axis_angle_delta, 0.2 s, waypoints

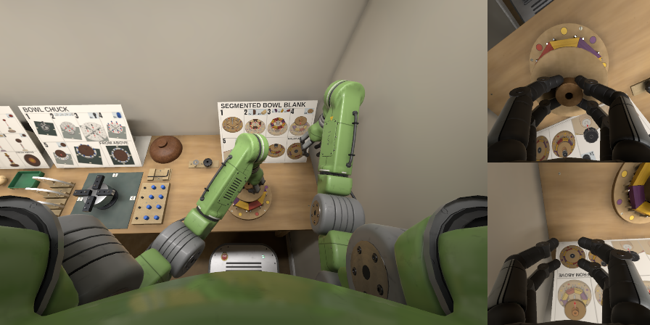R 483 -265 212, 0 0 -100, 0 100 0, 27, tips 18 -22 147, 18 21 147, -18 21 147, -18 -21 146. L 371 -20 138, 0 0 -100, 50 87 0, 15, tips 19 16 146, 18 -15 146, -18 -17 145, -18 18 146. Base. Head 0 60. Camera 99 -1 790, 49 0 -87, 0 -100 0

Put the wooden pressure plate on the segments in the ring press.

right position: 0.0 0.0 0.0; gripper: 2.7; thumb: 0.0 0.0 0.0; index: 0.0 0.0 0.0; middle: 0.0 0.0 0.0; ring: 0.0 0.0 0.0
left position: 0.0 0.1 -0.6; gripper: 0.0; thumb: -0.1 -1.1 -0.4; index: 0.1 1.9 -0.8; middle: 0.2 1.9 -0.8; ring: 0.2 -2.2 -0.9
base: 0.0 0.0 0.0
